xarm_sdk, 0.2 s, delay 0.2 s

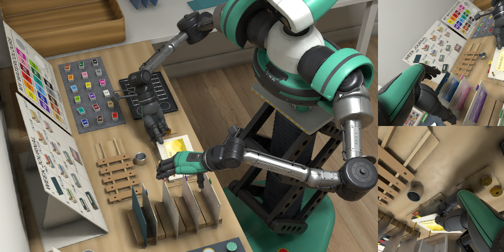R 420 -186 51, 15 96 -24, -10 -23 -97, 0, tips 15 41 124, 24 53 125, 6 54 125, -10 43 56, -22 42 51. L 539 90 206, 12 -19 -98, -56 80 -22, 96, tips 15 12 123, 21 -106 124, 4 -106 125, -13 -107 122, -28 -104 102. Base. Camera 1242 1022 1553, -44 -56 -70, -79 61 1
right.set_servo_cartesian([419.8, -185.5, 50.6, -104.0, 3.6, -9.9])
right.set_gripper_position(0)
right.move_thumb(15.0, 41.1, 124.5)
right.move_index(23.8, 53.3, 124.9)
right.move_middle(6.1, 53.9, 125.4)
right.move_ring(-9.8, 42.5, 55.8)
right.move_little(-22.1, 42.0, 51.0)
left.set_servo_cartesian([539.0, 89.8, 206.2, -167.3, -0.7, -144.8])
left.set_gripper_position(850)
left.move_thumb(15.1, 12.0, 123.1)
left.move_index(21.1, -105.7, 124.2)
left.move_middle(4.0, -106.2, 125.3)
left.move_ring(-12.5, -106.9, 121.5)
left.move_little(-28.1, -104.4, 102.2)
base.move(0.0, 0.0, 0.0)

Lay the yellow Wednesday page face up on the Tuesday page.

right.set_servo_cartesian([419.0, -188.5, 50.7, -108.0, 4.1, -10.2])
right.set_gripper_position(32)
right.move_thumb(15.3, 38.0, 124.7)
right.move_index(23.9, 57.3, 125.2)
right.move_middle(6.0, 57.8, 125.7)
right.move_ring(-9.9, 41.8, 56.3)
right.move_little(-21.8, 42.0, 51.2)
left.set_servo_cartesian([539.2, 90.0, 206.4, -167.2, -0.7, -144.8])
base.move(0.1, 0.0, 0.0)
